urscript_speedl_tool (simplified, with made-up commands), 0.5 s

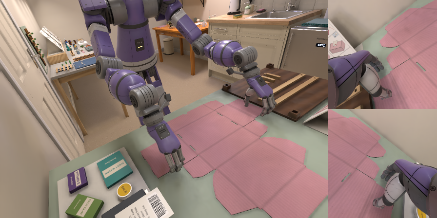R -37 443 366, -4 100 6, 51 7 -85, 63, tips 15 8 125, 21 86 126, 4 86 125, -12 86 122. L 328 446 585, -4 100 5, -51 -7 86, 63, tips 15 -8 125, 21 -86 126, 4 -86 125, -12 -86 122. Base. Camera 1261, -8 56 83, 99 14 0

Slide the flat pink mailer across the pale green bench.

right: speedl(in_tool([0.001, 0.002, 0.015, 0.00, 0.00, 0.00]), a=5)
right: rq_move(88)
right: set_thumb([0.000, 0.000, 0.000])
right: set_index([0.000, 0.000, 0.000])
right: set_middle([0.000, 0.000, 0.000])
right: set_ring([0.000, 0.000, 0.000])
left: speedl(in_tool([0.000, -0.001, 0.009, 0.00, 0.00, 0.00]), a=5)
left: rq_move(88)
left: set_thumb([0.000, 0.000, 0.000])
left: set_index([0.000, 0.000, 0.000])
left: set_middle([0.000, 0.000, 0.000])
left: set_ring([0.000, 0.000, 0.000])
set_base([0.000, 0.000, 0.000])
